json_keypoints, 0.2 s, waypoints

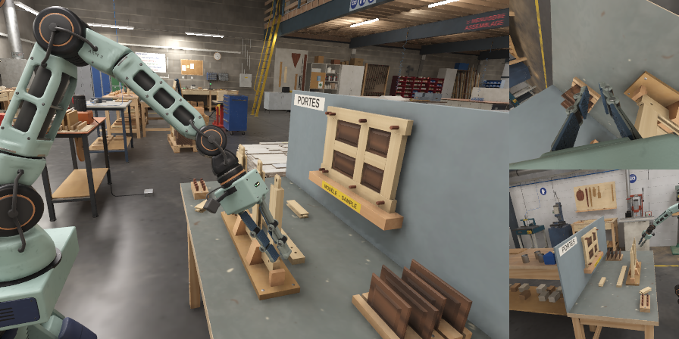R 571 -159 204, 47 -35 -81, -52 63 -57, 25. Base. Camera 334 -673 564, 31 90 -30, 95 -31 4
{"arm": {"points": [514.9, -116.3, 301.2, 582.4, -172.9, 216.7, 559.3, -144.7, 191.1]}, "base": [0.0, 0.0, 0.000]}

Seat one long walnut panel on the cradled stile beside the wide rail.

{"arm": {"points": [520.7, -127.1, 303.0, 589.0, -183.4, 218.9, 564.2, -157.0, 192.9]}, "base": [-0.2, -0.2, 0.000]}
